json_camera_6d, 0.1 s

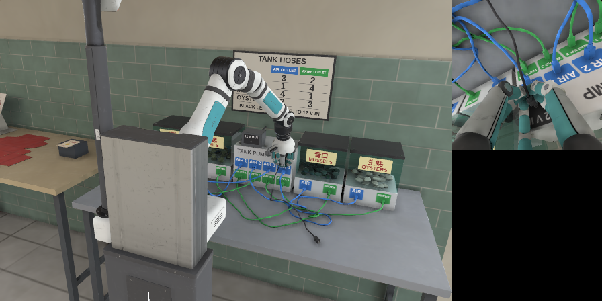R 261 60 1608, 9 78 61, 21 -62 76, 8, tips 0 -7 143, 10 -3 144, 13 10 146, -11 6 145, -8 -4 143. Base. Camera 751, 2 -94 -34
{"arm": {"position": [0.261, 0.060, 1.608], "rotation": [-0.973, -0.058, 0.223, 0.211, -0.617, 0.758], "gripper": 0.008, "thumb": [0.000, -0.007, 0.143], "index": [0.010, -0.003, 0.144], "middle": [0.013, 0.010, 0.146], "ring": [-0.011, 0.006, 0.145], "little": [-0.008, -0.004, 0.143]}, "base": [0.000, 0.000, 0.000]}

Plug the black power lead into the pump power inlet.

{"arm": {"position": [0.262, 0.052, 1.606], "rotation": [-0.972, -0.058, 0.229, 0.212, -0.642, 0.737], "gripper": 0.000, "thumb": [0.000, 0.002, 0.137], "index": [-0.007, 0.002, 0.132], "middle": [-0.004, -0.005, 0.132], "ring": [0.004, -0.006, 0.132], "little": [0.007, 0.002, 0.132]}, "base": [0.000, 0.000, 0.000]}
